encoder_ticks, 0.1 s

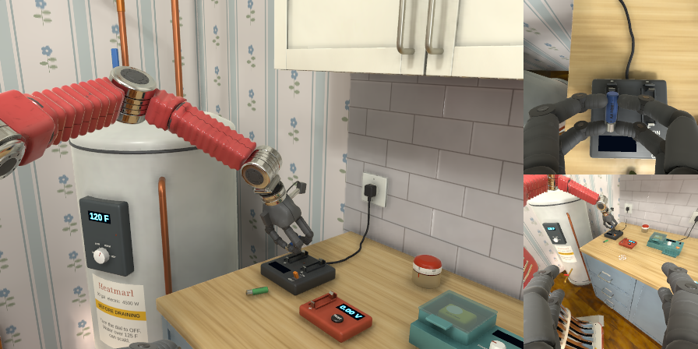R joints 37 38 -8 127 105 -83 69, 392 -108 333, 6 91 -40, 100 -8 -3, 126, tips 18 -74 147, 18 74 147, -18 74 147, -18 -74 147. L joints -36 102 10 91 73 -49 157, 455 675 67, 28 32 -91, 74 -67 -1, 10, tips 18 14 130, 18 -12 130, -18 -13 130, -18 13 130. Torso joints 503. Camera 569 -313 519, -19 95 -27, 98 19 -1
2468,2485,1958,3488,3245,1105,2831,126,18,-74,147,18,74,147,-18,74,147,-18,-74,147,1634,3204,2162,3087,2879,1490,3833,10,18,14,130,18,-12,130,-18,-13,130,-18,13,130,503

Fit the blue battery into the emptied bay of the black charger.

2469,2485,1959,3488,3246,1105,2831,126,18,-74,147,18,74,147,-18,74,147,-18,-74,147,1619,3212,2170,3077,2879,1502,3844,6,18,13,129,18,-9,129,-18,-9,128,-18,9,128,502
